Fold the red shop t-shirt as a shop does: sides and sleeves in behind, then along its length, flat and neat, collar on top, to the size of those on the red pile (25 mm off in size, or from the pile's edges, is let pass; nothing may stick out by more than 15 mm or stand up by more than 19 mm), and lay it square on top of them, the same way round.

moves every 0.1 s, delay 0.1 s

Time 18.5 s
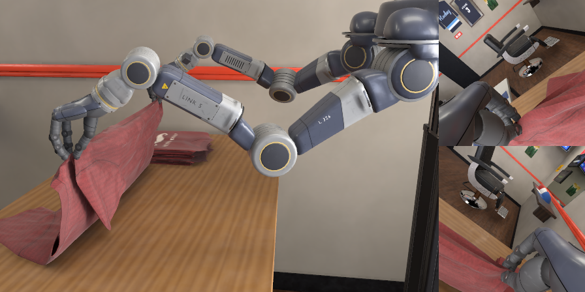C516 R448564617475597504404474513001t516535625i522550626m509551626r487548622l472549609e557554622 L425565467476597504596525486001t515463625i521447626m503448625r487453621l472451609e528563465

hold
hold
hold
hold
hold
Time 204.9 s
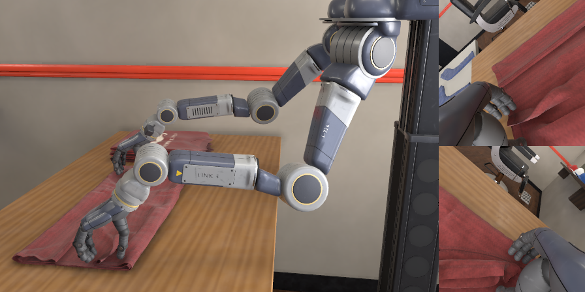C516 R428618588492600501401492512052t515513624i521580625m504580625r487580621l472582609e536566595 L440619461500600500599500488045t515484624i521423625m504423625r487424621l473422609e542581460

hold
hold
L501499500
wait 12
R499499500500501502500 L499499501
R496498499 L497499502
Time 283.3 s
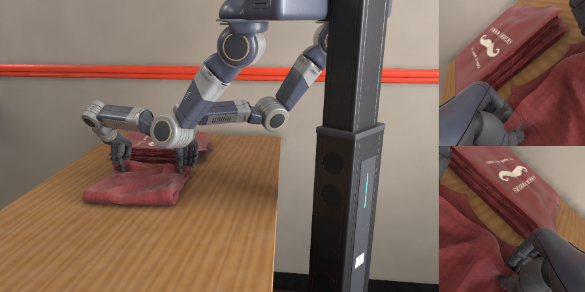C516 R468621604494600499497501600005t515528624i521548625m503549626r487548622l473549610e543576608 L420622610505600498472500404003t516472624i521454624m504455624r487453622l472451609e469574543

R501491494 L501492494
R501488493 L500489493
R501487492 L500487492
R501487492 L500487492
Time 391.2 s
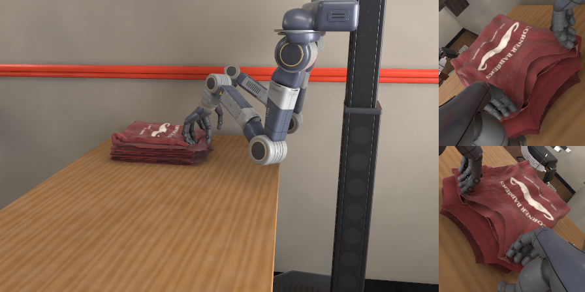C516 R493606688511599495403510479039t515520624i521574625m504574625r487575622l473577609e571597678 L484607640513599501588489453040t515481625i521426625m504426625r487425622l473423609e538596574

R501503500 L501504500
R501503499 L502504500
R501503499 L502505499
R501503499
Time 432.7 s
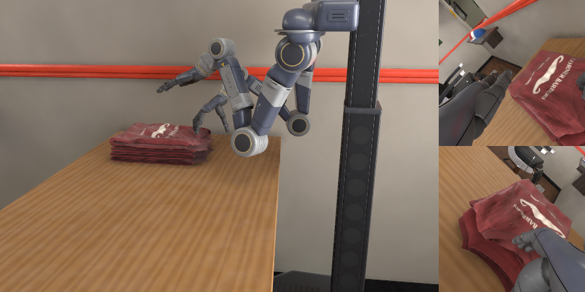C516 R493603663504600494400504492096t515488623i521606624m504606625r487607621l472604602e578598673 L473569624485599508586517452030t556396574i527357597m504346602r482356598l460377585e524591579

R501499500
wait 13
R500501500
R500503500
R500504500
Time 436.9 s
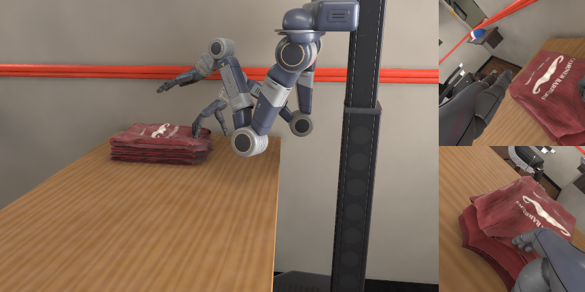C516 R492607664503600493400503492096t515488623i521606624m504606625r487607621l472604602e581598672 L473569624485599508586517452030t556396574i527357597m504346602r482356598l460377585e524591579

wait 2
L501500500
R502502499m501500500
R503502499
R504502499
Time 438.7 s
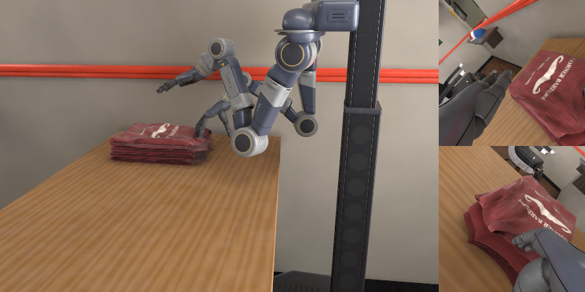C516 R496608663503600493400502492096t515487623i521606624m504607625r488607621l472604602e585598671 L473569624485599508586517452030t556396574i527357597m504346602r482356598l460377585e524591579

R505502499
R505502499
R504503499
Rm500493501
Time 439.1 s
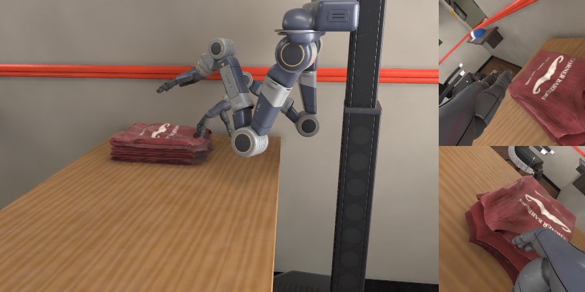C516 R497608663502600493400502492096t515487623i521606624m504608625r488607621l472604602e587598670 L473569624485599508586517452030t556396574i527357597m504346602r482356598l460377585e524591579

Rm500492501
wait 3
Rm500492501
hold
Rm500493502
R503502500
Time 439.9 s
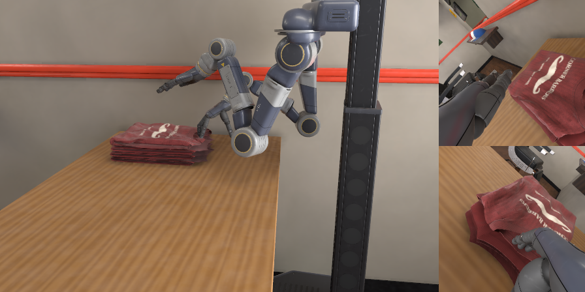C516 R497608662503600493400502492096t515487623i521606624m504605625r488607621l472604602e587598670 L473569624485599508586517452030t556396574i527357597m504346602r482356598l460377585e524591579

hold
Rm499495501
Rm499495501
hold
R503503500m500496501
R505503500
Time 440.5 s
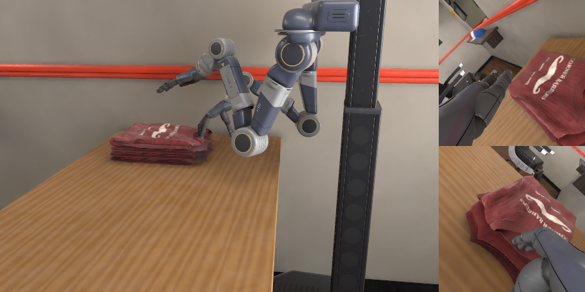C516 R498608662502600493400502492096t515488623i521606624m504606626r488607621l472604602e587598670 L473569624485599508586517452030t556396574i527357597m504346602r482356598l460377585e524591579

R505502499
R505502499
hold
R504502499m500495500
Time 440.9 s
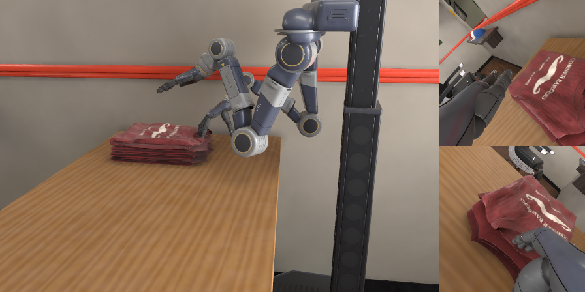C516 R499608662503600493400502492096t515488623i521606624m504607626r488607621l472604602e588598670 L473569624485599508586517452030t556396574i527357597m504346602r482356598l460377585e524591579

R505502499
R505502499
R505502499m500495501
R505502499
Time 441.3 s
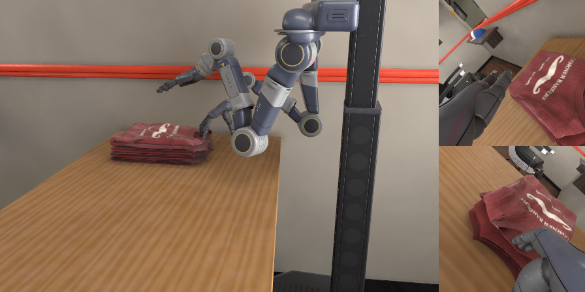C516 R500608662503600493400502492096t515488623i521606624m504607625r488607621l472604602e589598669 L473569624485599508586517452030t556396574i527357597m504346602r482356598l460377585e524591579

R504501499
hold
hold
hold
hold
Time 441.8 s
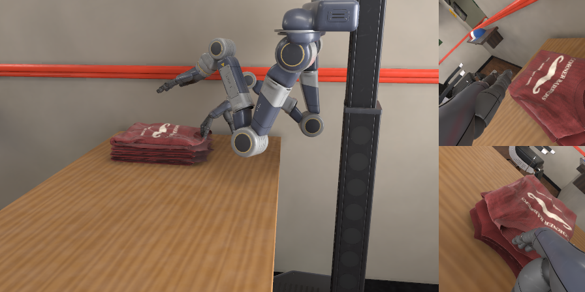C516 R501608662503600493400502492096t515488623i521606624m504606625r488607621l472604602e590598669 L473569624485599508586517452030t556396574i527357597m504346602r482356598l460377585e524591579

Rm501495501
R502500500
R502494500m501495502
R502487499500499499500
R501481499m500501500
R500479500m500504499
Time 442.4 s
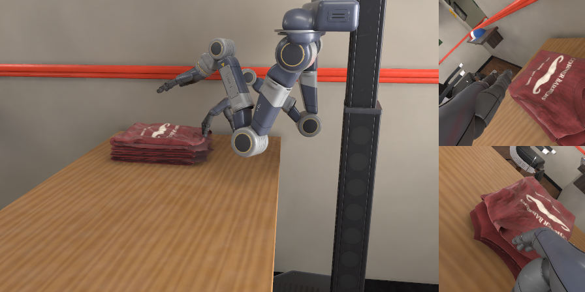C516 R501602662504600493400503491096t515488623i521606624m504603626r488607621l472604602e586598671 L473569624485599508586517452030t556396574i527357597m504346602r482356598l460377585e524591579

R500477503501500500500
R500476507502500502500
R498476514501500503500
R497476520501500503500
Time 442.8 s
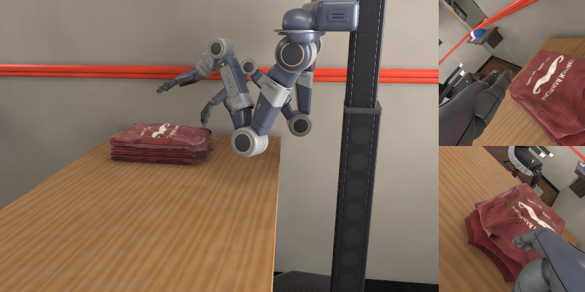C516 R500592666501600495400501491096t515488623i521606624m504606626r488607621l472604602e577598673 L473569624485599508586517452030t556396574i527357597m504346602r482356598l460377585e524591579

R495477524501500503500
R494480524502500503500
R493482523502500503500
R492484522501500503500
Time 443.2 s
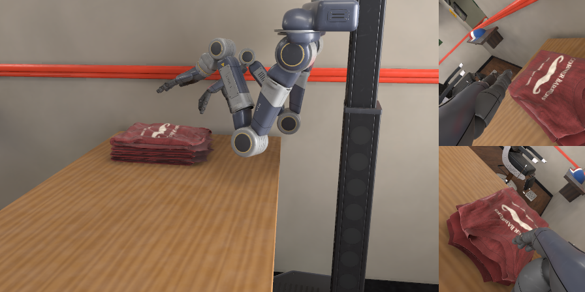C516 R497584676497600497400497491096t515488623i521606624m504606626r488607621l472604602e568597677 L473569624485599508586517452030t556396574i527357597m504346602r482356598l460377585e524591579

R490486521501500503500
R489488520501500503500
R489490519501500503500
R490492517501500503500
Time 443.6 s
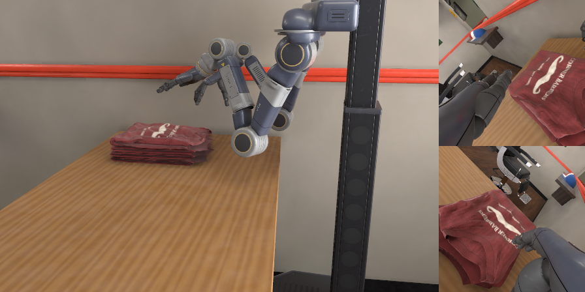C516 R492579685493600498401493491096t515488623i521606624m504606626r488607621l472604602e561594682 L473569624485599508586517452030t556396574i527357597m504346602r482356598l460377585e524591579

R491494514501500502500
R493496511
R497497505
hold
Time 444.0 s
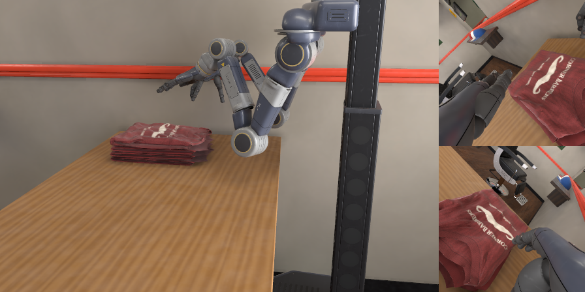C516 R489577690491600499401491491096t515488623i521606624m504606626r488607621l472604602e558593684 L473569624485599508586517452030t556396574i527357597m504346602r482356598l460377585e524591579

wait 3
R501500499
hold
R501500499
hold
hold
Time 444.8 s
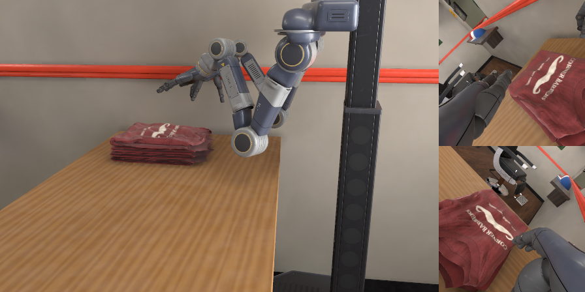C516 R489577690491600499401491491096t515488623i521606624m504606626r488607621l472604602e558593684 L473569624485599508586517452030t556396574i527357597m504346602r482356598l460377585e524591579

R500501499 L502503501501500501500
R499502498 L503508502501499502500
R498503498499500499500 L503512503501498502500
R497503498499500498500 L503513505501498502500
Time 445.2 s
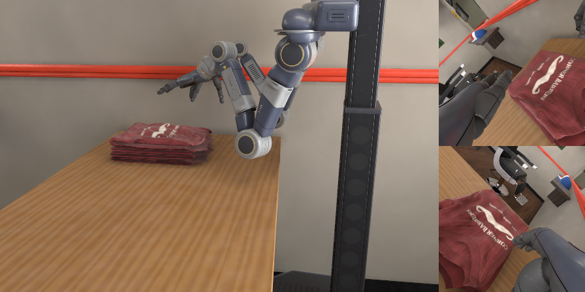C516 R488578689492600498401492491096t515488623i521606624m504606626r488607621l472604602e558593684 L474572625483598509587519454030t556396574i527357597m504346602r482356598l460377585e529593578

R496504498499501497500 L503515506501497502500
R496505498499501497500 L504517506501497503500
R496506498499500497500 L504519507501497503500
R496507498499500497500 L504520507502497503500
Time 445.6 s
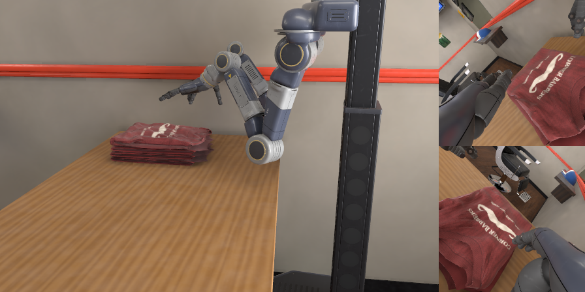C516 R486581688497600497400497491096t515488623i521606624m504606626r488607621l472604602e557592684 L475581628479597510588523458030t556396574i527357597m504346602r482356598l460377585e539596574

R496508498499500497500 L504521508502497504500
R495509497499500497500 L503522508502496504500
R495509497499500497500 L503522509502496504500
R496510497499500497500 L503523509501496504500
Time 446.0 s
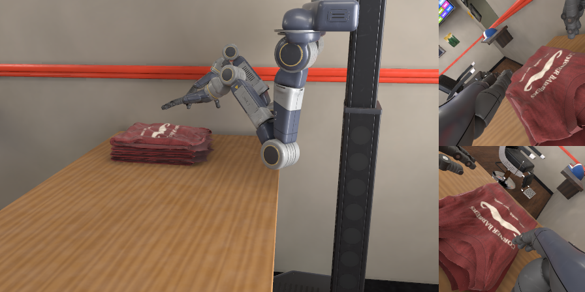C516 R484585688502600495400501492096t515488623i521606624m504606626r488607621l472604602e556592684 L475589632473596511588529464030t556396574i527357597m504346602r482356598l460377585e549598570

R496511497499500497500 L503523509501496503500
R497511497499500498500 L502523510502497503500
R497511497 L502523512502497504500
R497512496 L502522513501497504500
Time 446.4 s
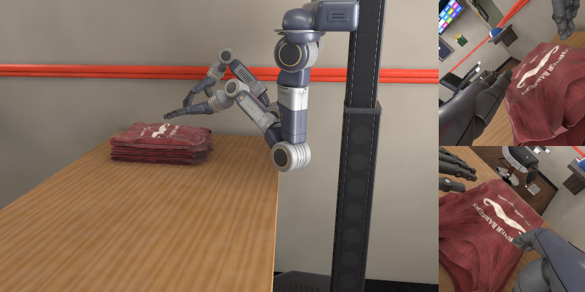C516 R482590686505600494400504491096t515488623i521606624m504606626r488607621l472604602e557593683 L476600637468594511589534469030t556396574i527357597m504346602r482356598l460377585e556598566

R497513496 L502521513501498503500
R497513497 L501521511501498503500
R498513498 L500521508501497503500
R499513498500500500500 L500520506501497503500
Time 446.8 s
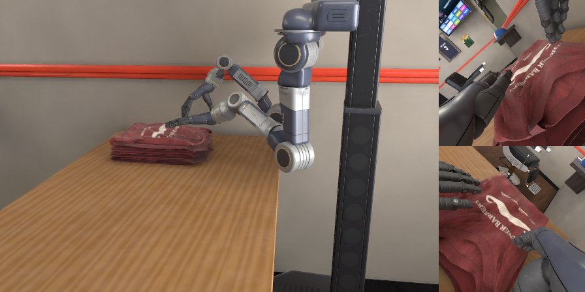C516 R480597685505600494400504492096t515488623i521606624m504606626r488607621l472604602e560594681 L476610642462592511588539473030t556396574i527357597m504346602r482356598l460377585e557598565

R500513498 L501519503
R501513499 L501518500
R501512500 L500517498
R501511500 L500515498
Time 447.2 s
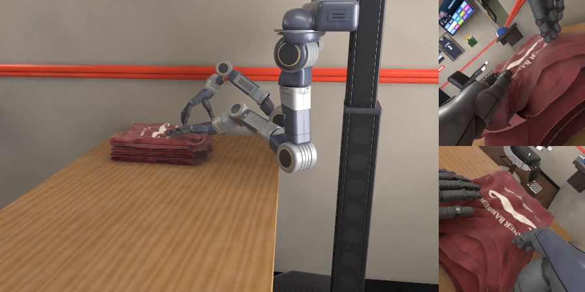C516 R480602685505600494400505491096t515488623i521606624m504606626r488607621l472604602e564595680 L476617642461592511588540474030t556396574i527357597m504346602r482356598l460377585e559598564

R500509500 L501513498
R501507499 L501510498
R501504499 L500505499
hold
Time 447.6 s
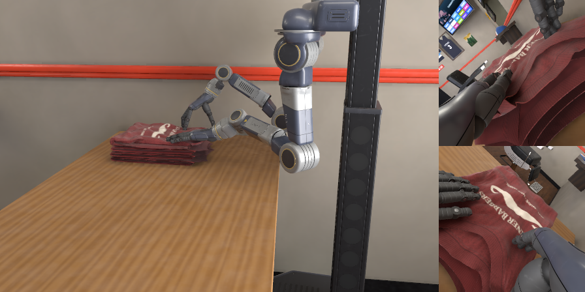C516 R480605685505600494400504492096t515488623i521606624m504606626r488607621l472604602e566596679 L475622642461592511588540474030t556396574i527357597m504346602r482356598l460377585e560598563

L501500500
Rm499501499
hold
R501501500 L501501499
R501502500 L501503499
R501502499 L501504499
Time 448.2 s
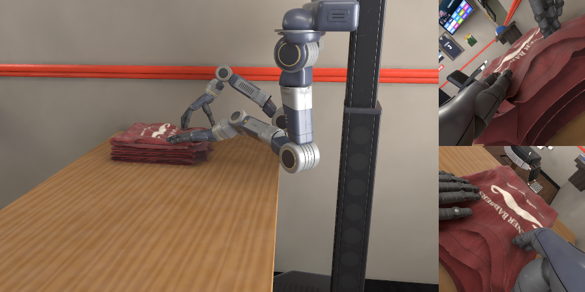C516 R480606685505600494400504491096t515488623i521606624m504606625r488607621l472604602e566596679 L476622642461592511588540474030t556396574i527357597m504346602r482355597l460377585e560598563

R501502499 L501504500
Rm500500501 L501505499r501500500
R501502500 L501505499m500501501
L501505499
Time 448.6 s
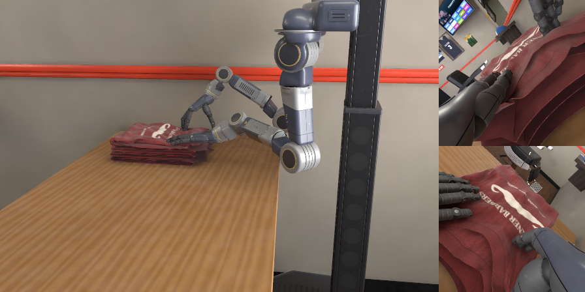C516 R480606685505600494400504491096t515488623i521606624m504606625r488607621l472604602e566596678 L476624642461591511588541474031t556396574i527356595m505345600r482354596l460377585e561598563

L501505500m500502503r501501502
Li500502503m499503503
Lm499504504r501502503
L501504499500500498500i500503504r500503503
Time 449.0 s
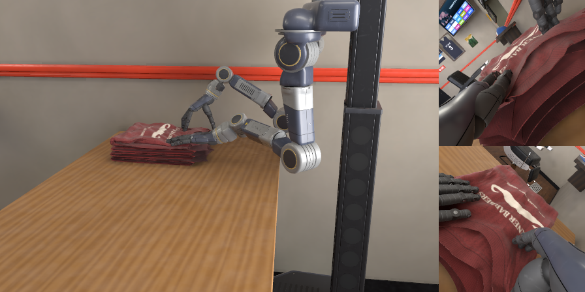C516 R480606685504600494400504492096t515488623i521606624m504606625r488607621l472604602e567596678 L476624642460591512587542475031t556396574i527355595m504345600r482353596l460377585e561598563

Li500503504m500504504r500503503l500501501
Rm501501500 Li500504504m500504505r500503503
Li500503503m500505505r500503504
hold
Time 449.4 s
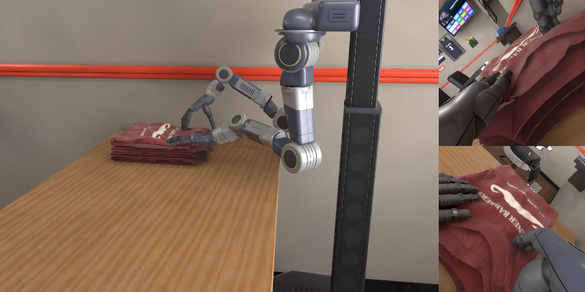C516 R480606685504600494400504492096t515488623i521606624m504606625r488607621l472604602e567596678 L476624642460591512587542475031t556396574i527356596m504345600r482354596l460377585e561598563

Li500504504m500505505r501503504
L502504499r501504504
Lm500505506
Li499504504
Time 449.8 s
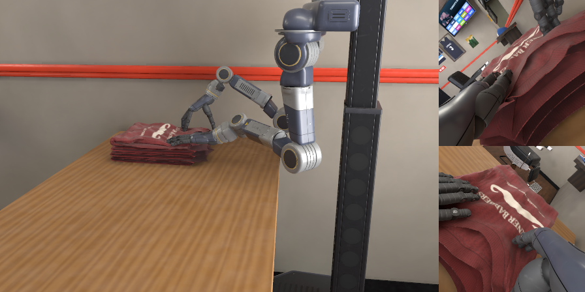C516 R480606685504600494400504492096t515488623i521606624m505607625r488607621l472604602e567596678 L475624642460591512587542475030t556396574i527356596m505346601r483355597l460377585e561598563

Rm499500500
R501502499
L502505498r500503503
L502505497m499505506
R501502500 L502506496
L502506496i500503504
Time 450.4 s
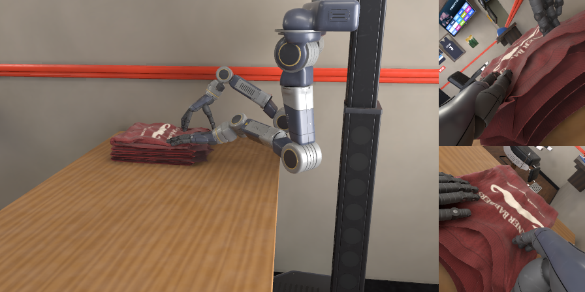C516 R480606685504600494400503491096t515488623i521606624m504606625r488607621l472604602e567596678 L475624642460591512587542474030t556396574i527357596m505346601r483355597l460377585e562598562

R501503500 L502505495r500503504
L501505495
L501506495r499503504
R501502501 L501506495
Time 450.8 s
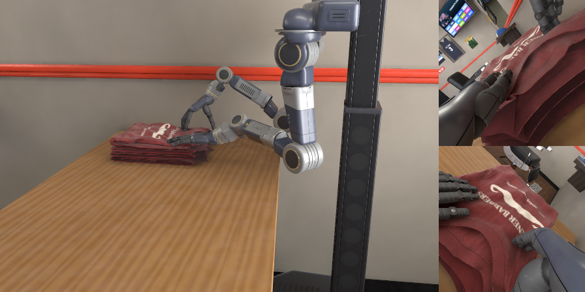C516 R480607685504600494400503491096t515488623i521606624m504607625r488607621l472604602e567596678 L476624641460591512587542474030t556396574i528356597m505346602r484355598l460377585e563598562

R501503501 L501506494i498504505
L501506494
Rr500500501 L501507493m498506506r498504503
L501507493
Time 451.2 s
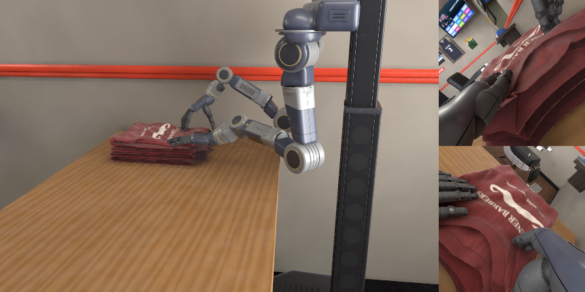C516 R480607685503600494400503491096t515488623i521606624m505607625r488607621l472604602e567596678 L476624641459591512586542473030t556396574i528356597m505346601r484355597l460377585e564598562

Rm499500501 L501506493i497504505m497506507r497504503
R501503501r499499500
Li497504504
R501503500500501498500 L500507495i497502502r498503504
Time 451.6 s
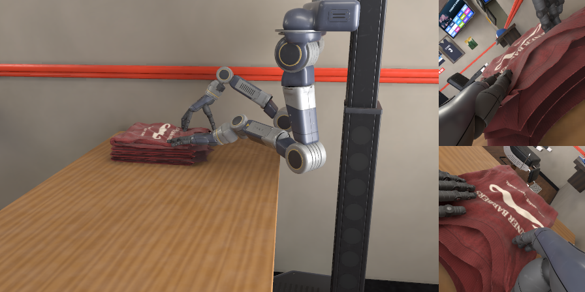C516 R480607686503600494400503491096t515488623i521606624m505607625r487607622l472604602e567596678 L476624640459590513586543473030t556396574i527357597m505346602r482356597l460378586e564598561

Rm498499500 Lm497506506
Li497503502m497505505
Li497503502m497506505r498502503
Rm498499501 Li497503501
